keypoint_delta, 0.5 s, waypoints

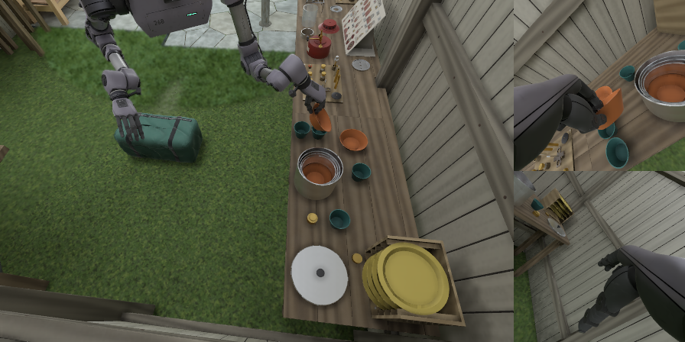R -494 773 636, 4 83 -56, 58 -47 -66, 96, tips 15 -12 123, 26 105 124, 5 106 125, -16 106 122, -40 102 103. L 223 782 754, 1 100 2, -99 1 15, 0, tips 15 -42 123, 21 -56 125, 5 -54 125, -12 -42 55, -28 -39 51. Base. Camera 1867, -1 86 51, 100 2 0

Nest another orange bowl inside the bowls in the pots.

R500500500500500499500500499t500500500i500500500m500500500r500500500l500500500 L499486384494499506490501494t501490496i499509497m500508495r500499500l500499499
